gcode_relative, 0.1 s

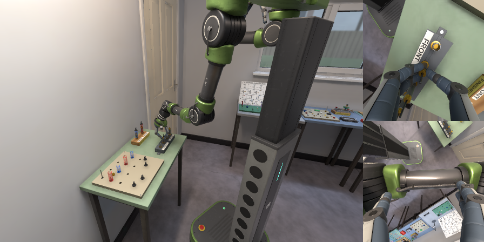R 249 -232 1642, 0 0 -100, 100 0 0, 126, tips 0 -75 146, 12 74 147, -12 74 147. L 529 212 906, -6 -10 -99, 55 83 -12, 4, tips 0 12 145, 12 -8 146, -12 -10 146. Base. Camera -365 775 1537, 70 -57 -43, -63 -78 2

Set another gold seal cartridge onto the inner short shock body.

T2 G91 G1 X0.0 Y0.0 Z0.0 A0.0 B0.0 C-11.6 S0.0
